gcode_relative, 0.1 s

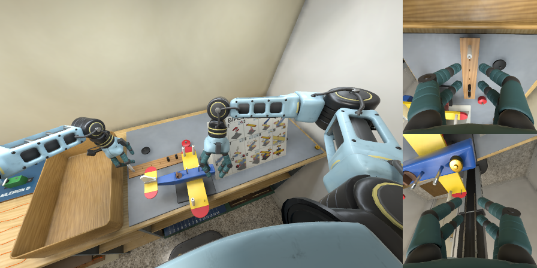R 313 -149 232, -48 21 -85, -37 -93 -2, 26, tips 19 -21 131, 19 21 131, -19 21 131, -19 -20 131. L 541 166 140, -1 -17 -98, 100 -2 -1, 29, tips 19 23 131, 19 -22 131, -19 -23 131, -19 23 131. Base. Head -21 50. Camera 127 -28 701, 59 -22 -77, -35 -94 0

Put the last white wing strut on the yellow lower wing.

T1 G91 G1 X0.0 Y0.0 Z0.0 A0.0 B0.0 C0.0 S26.0
T2 G91 G1 X0.0 Y0.0 Z0.0 A0.0 B0.0 C0.0 S29.6
